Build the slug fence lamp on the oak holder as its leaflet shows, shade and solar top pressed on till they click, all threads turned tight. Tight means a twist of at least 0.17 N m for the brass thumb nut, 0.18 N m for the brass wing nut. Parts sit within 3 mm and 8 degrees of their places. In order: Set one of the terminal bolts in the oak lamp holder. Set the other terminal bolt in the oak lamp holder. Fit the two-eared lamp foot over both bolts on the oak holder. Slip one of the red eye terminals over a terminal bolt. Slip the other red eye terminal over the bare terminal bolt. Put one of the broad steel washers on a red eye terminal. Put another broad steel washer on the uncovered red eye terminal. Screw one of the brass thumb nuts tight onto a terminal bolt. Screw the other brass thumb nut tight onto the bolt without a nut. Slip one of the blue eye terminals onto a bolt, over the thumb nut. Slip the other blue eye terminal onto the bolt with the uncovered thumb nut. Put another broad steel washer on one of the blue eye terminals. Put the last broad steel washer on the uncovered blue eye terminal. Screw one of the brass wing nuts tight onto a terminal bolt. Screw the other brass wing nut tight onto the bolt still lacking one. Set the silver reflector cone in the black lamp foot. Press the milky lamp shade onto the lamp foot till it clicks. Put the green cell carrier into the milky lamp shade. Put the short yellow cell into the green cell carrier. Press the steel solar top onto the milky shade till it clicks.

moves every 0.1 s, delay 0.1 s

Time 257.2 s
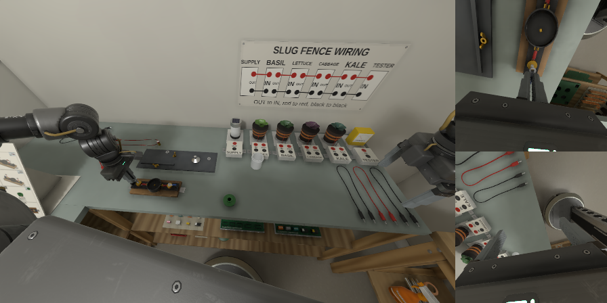C549 R612588302500600500482500402110e644505251 L403638334500600499492499400006e359546301

L501505500
L500506499
L500506500
L500506500
L500505500
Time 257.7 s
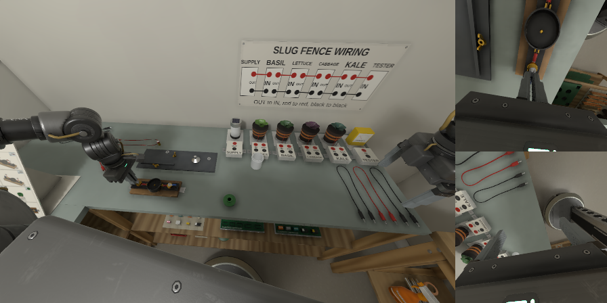C549 R612588302500600500482500402110e644505251 L404641334500600500492500400006e359547302

L500505500
L500504500
hold
L500501500
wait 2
L500501500500500500510
L500501500500500500508
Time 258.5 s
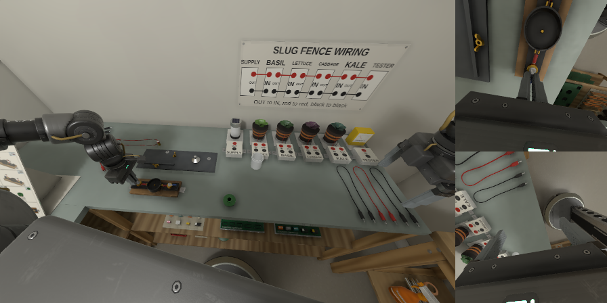C549 R612588302500600500482500402110e644505251 L404642334500600500492500400006e360547302

hold
hold
hold
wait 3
L500490500
L501482503500500500510
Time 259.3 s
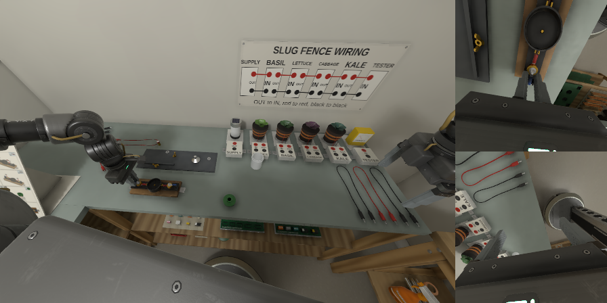C549 R612588302500600500482500402110e644505251 L404642334500600500492500400014e359547302

L506480516
L512485532
L518491547
L521497555
L521500559
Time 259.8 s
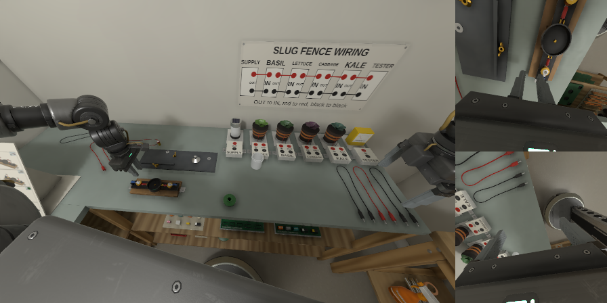C549 R612588302500600500482500402110e644505251 L409635348500600500492500400024e369542314

L521500558
L521500557
L520501555
L518507549
L514513538
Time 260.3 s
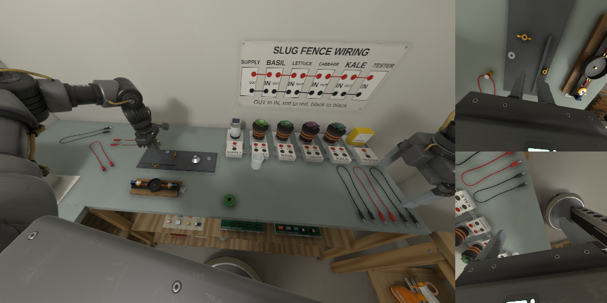C549 R612588302500600500482500402110e644505251 L419635377500600500492500400024e390542333

L507518522
L502518508
L499512500
hold
hold
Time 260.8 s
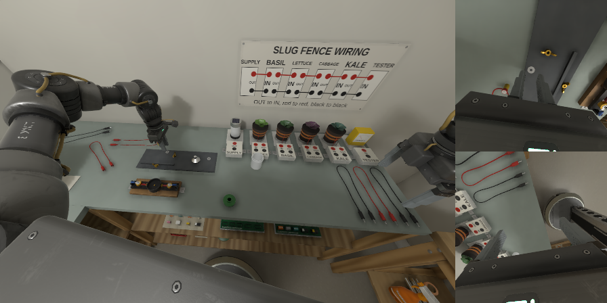C549 R612588302500600500482500402110e644505251 L422643385500600500492500400024e396546336

L500500500
hold
hold
hold
L499511500
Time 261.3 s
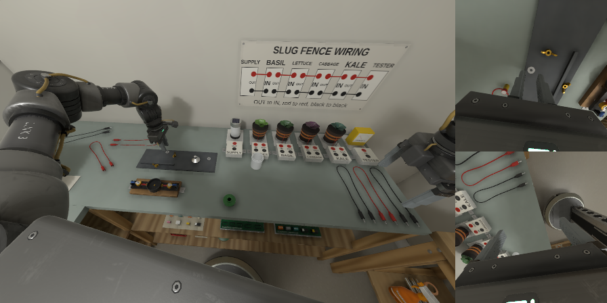C549 R612588302500600500482500402110e644505251 L422643385500600500492500400024e396546336

L500521500
L500522501
L500515501
L500509500
L500504500
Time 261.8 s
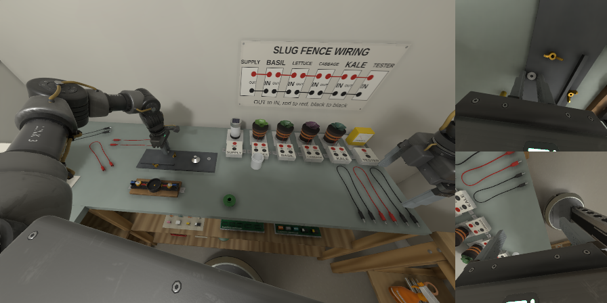C549 R612588302500600500482500402110e644505251 L422651385500600500492500400024e398551337

L500501500
hold
hold
L500501500500500500489
hold
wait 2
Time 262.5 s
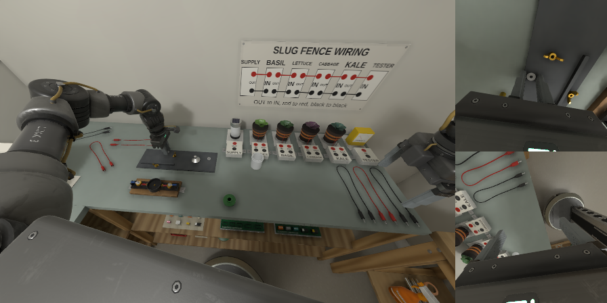C549 R612588302500600500482500402110e644505251 L422651385500600500492500400016e398552338

hold
hold
L500498499
L500493498e498492499
L502484494
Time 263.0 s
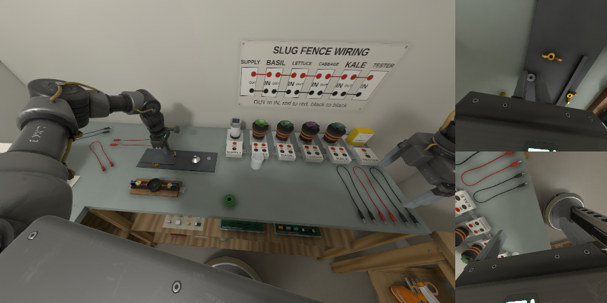C549 R612588302500600500482500402110e644505251 L422651385500600500492500400016e397551337

L504477487
L507473475499500500500
L511471465
L515475453
L517481445
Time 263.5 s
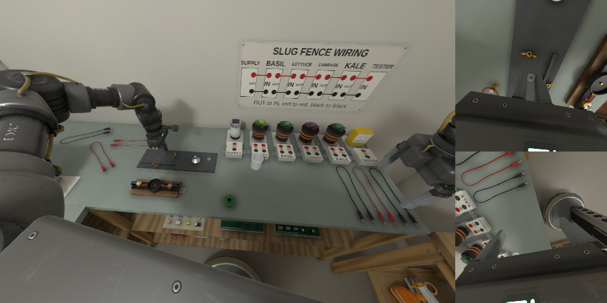C549 R612589302500600500482500402110e644506251 L427639371500600500492500400016e388543332

L519488438
L520494437e487496490
L520499440e493498495
L517502447e500500500
L514504456e503502503
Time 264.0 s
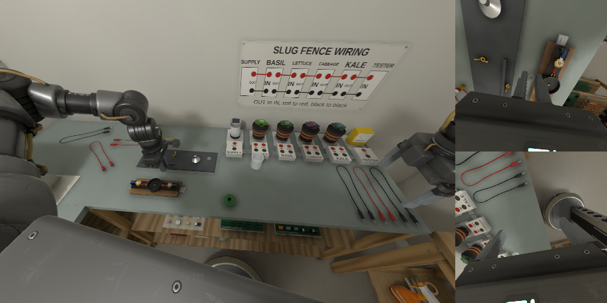C549 R612588302500600500482500402110e644505251 L436634341500600501492501400016e383541327

L510505467e504502504
L506504479
L503503490
L502502496
L501501499
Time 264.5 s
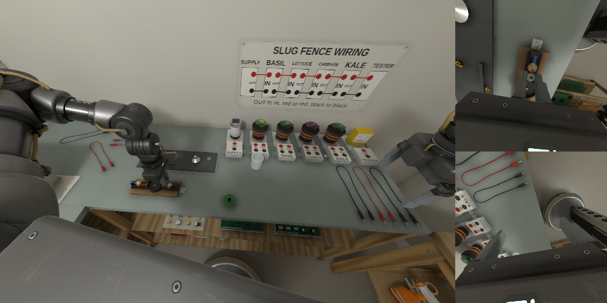C549 R612588302500600500482500402110e644505251 L439636331500600500492500400016e385542329

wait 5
L501500500
L503502499
L504503499
L505504499
L504504500501500499500
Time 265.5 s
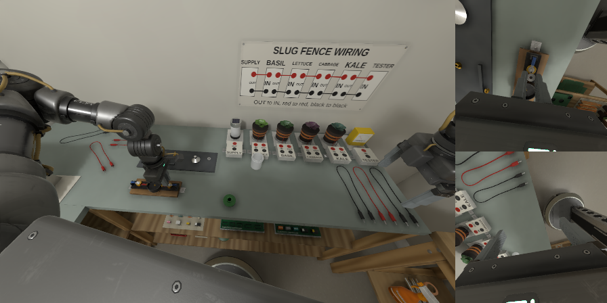C549 R612588302500600500482500402110e644505251 L440637331500600500492500400016e386543330

L503505500
L501506500
L500506500
L500506500
L500506499
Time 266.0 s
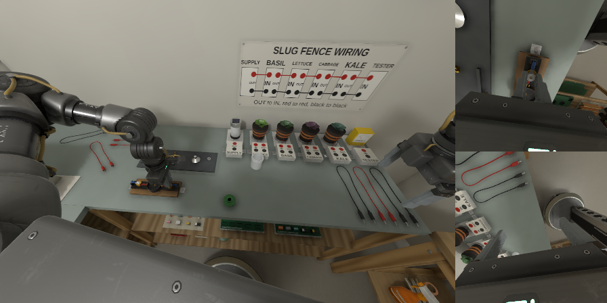C549 R612588302500600500482500402110e644505251 L441640331501600500492501400016e387545331

L500506499
L500506500
L500505500
hold
hold
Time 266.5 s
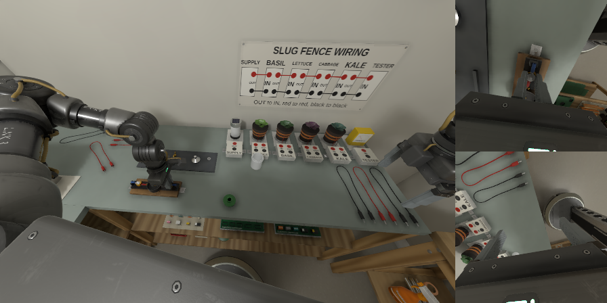C549 R612588302500600500482500402110e644505251 L441643331501600501492501400016e387547331

L500501500500500500510
L500501500500500500509
hold
hold
hold
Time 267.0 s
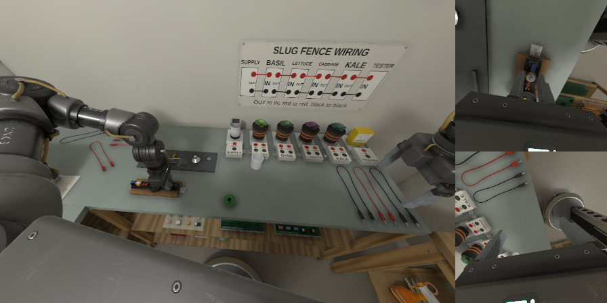C549 R612588302500600500482500402110e644505251 L441643331500600501492501400025e387547331

hold
L501490500
L503482503
L513480515
L524485528
L534491539e538489520
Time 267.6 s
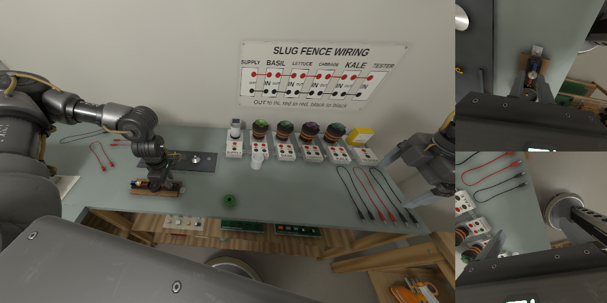C549 R612588302500600500482500402110e644505251 L445637335501600501492501400025e391542334

L538497544
L540499546
L540500546500500500500
L540500546
L539501544
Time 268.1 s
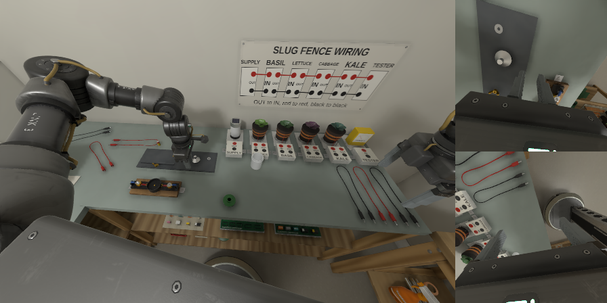C549 R612588302500600500482500402110e644505251 L464635358500600500492500400025e414541343

L535507540
L529513534
L517517520
L506518508
L499512501
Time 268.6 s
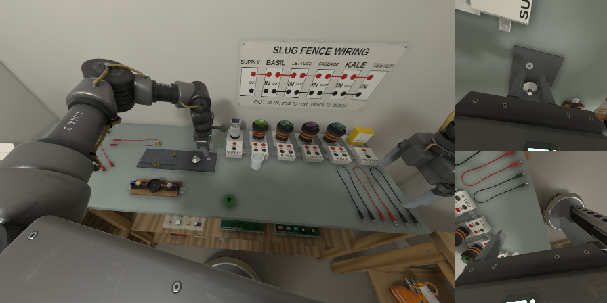C549 R612588302500600500482500402110e644505251 L478640373500600500492500400025e430546347

hold
hold
L500500500
hold
hold
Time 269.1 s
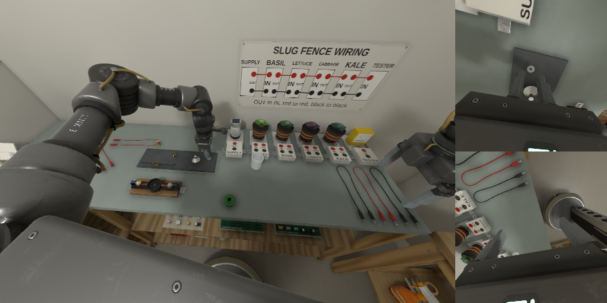C549 R612588302500600500482500402110e644505251 L478643374500600500492500400025e430547347

hold
L500511500
L501521501
L502522501
L501515501
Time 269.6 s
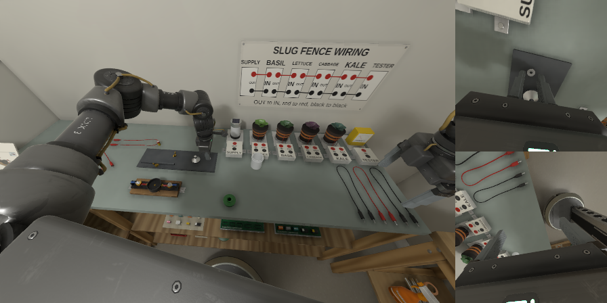C549 R612588302500600500482500402110e644505251 L478649374500600500492500400025e431551347

L500509500
L500505499
hold
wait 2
L500501500500500500488
hold
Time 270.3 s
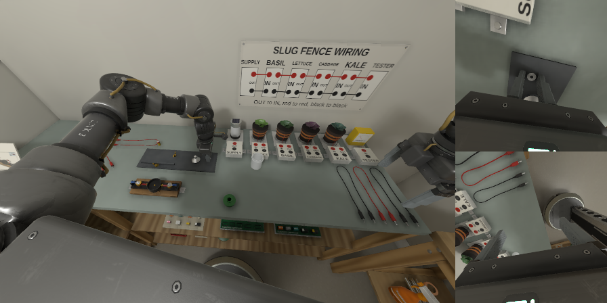C549 R612588302500600500482500402110e644505251 L478651374500600500492500400025e432552347

hold
L500501500
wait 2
L500498500
L499494499
L496486498500497500500e494487500
L492480496500493500500
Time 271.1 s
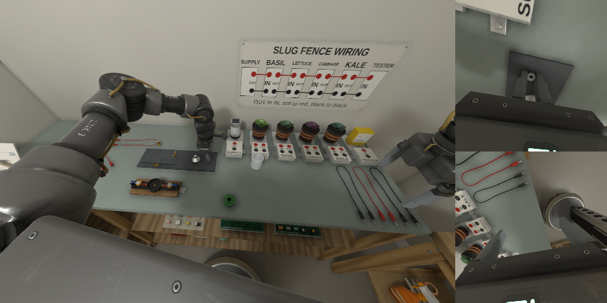C549 R612588302500600500482500402110e644505251 L478650374500600500492500400016e431550347

L487476492499485500500
L482476489499477500500
L477478486500469500500
L472481484500462500500
L467486482500457500500e465489490
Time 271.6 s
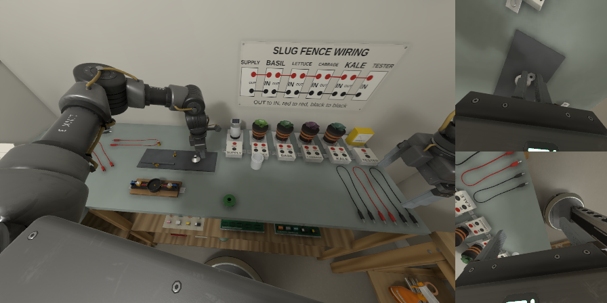C549 R612588302500600500482500402110e644505251 L470639369500600501530501405016e417545344

L464491479499454500500e464489488
L461494477499452500500e461494485
L459496476499452500500
L458497476500452500500e460496480
L459499476500452500500e460494478
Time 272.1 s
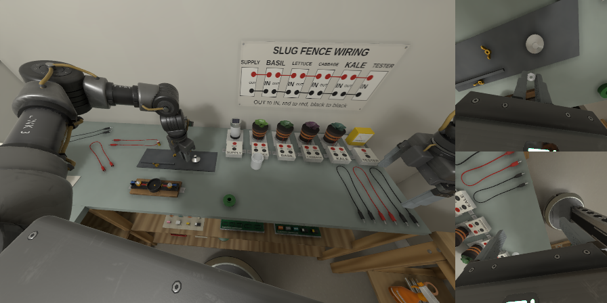C549 R612588302500600500482500402110e644505251 L451634358500600500590500456016e397541336

L460500476500452500500e463498477
L461500477499452500500
L461500478499453500500
L461500477499452500500
L461500477500452500500
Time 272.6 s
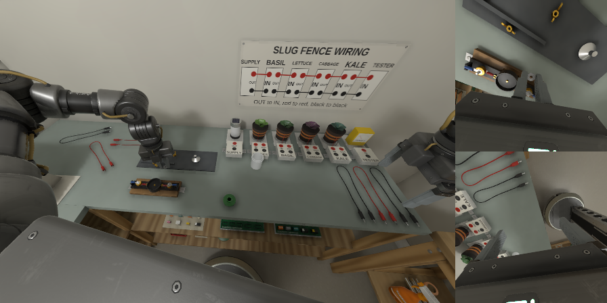C549 R612588302500600500482500402110e644505251 L430634346500600500593500538016e377543323

L462500478500454501500e468505468
L465501479500458501500e472503469
L468503481499461500500
L475504486500469500500
L482504490500478500500
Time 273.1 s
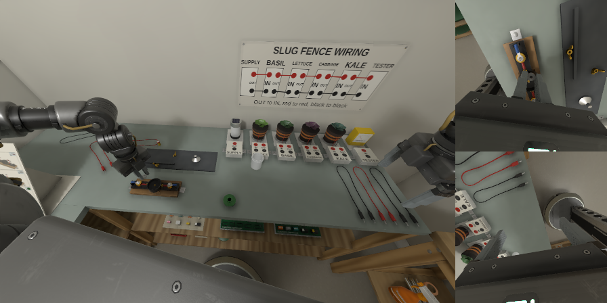C549 R612588302500600500482500402110e644505251 L413635336500600500542500591016e363546307

L490503494500487500500
L495502497500493500500
hold
L500500500500499500500
hold
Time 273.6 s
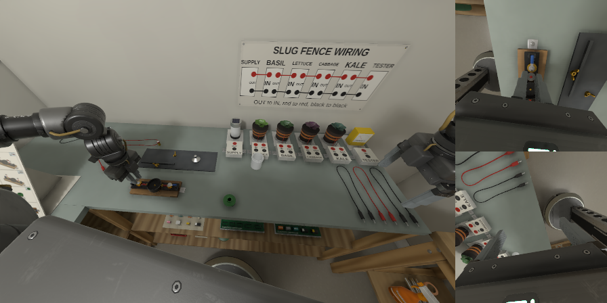C549 R612588302500600500482500402110e644505251 L409636333500600500525500597016e360547303

hold
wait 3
L499501500
L497503500
L496504501
L496504501
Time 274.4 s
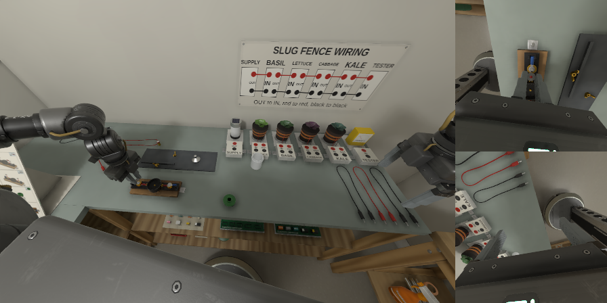C549 R612588302500600500482500402110e644505251 L408637333500600500525500597016e360548303

L497504501
L498505500
L499506500
L499506500
L499506500
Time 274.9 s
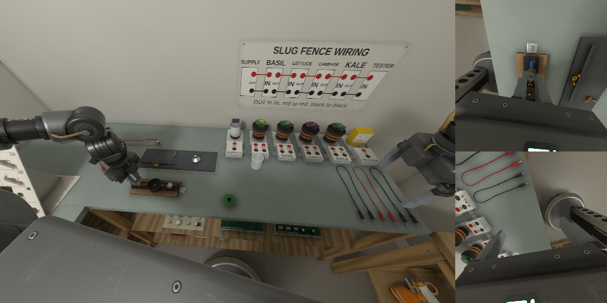C549 R612588302500600500482500402110e644505251 L407640334500600500525500597016e360549303

L500506500
L500506500
L500506500
L500504500
hold
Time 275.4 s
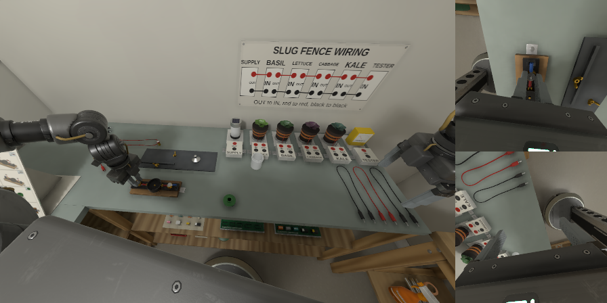C549 R612588302500600500482500402110e644505251 L407643334500600500525500597016e360550303

hold
L500501500500500500510
L500501500500500500509
hold
hold
hold
